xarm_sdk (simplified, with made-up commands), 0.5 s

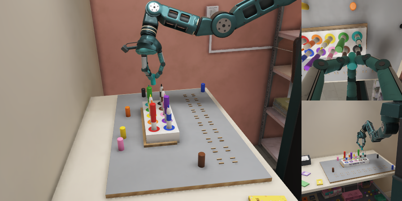R 613 -214 195, -7 2 -100, -79 -62 4, 13, tips 0 -14 152, 14 8 152, -13 8 152. Camera 947 638 498, -32 -85 -41, -93 38 -6
arm.set_servo_cartesian([613.2, -214.0, 195.1, 177.6, 3.7, -52.0])
arm.set_gripper_position(77)
arm.move_thumb(0.0, -13.9, 151.7)
arm.move_index(13.7, 7.9, 151.7)
arm.move_middle(-13.3, 7.7, 152.2)

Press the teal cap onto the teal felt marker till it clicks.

arm.set_servo_cartesian([624.3, -240.4, 194.5, 179.8, 0.0, -52.7])
arm.move_thumb(0.0, 9.1, 137.7)
arm.move_index(-15.5, -8.6, 129.5)
arm.move_middle(16.8, -9.6, 129.3)
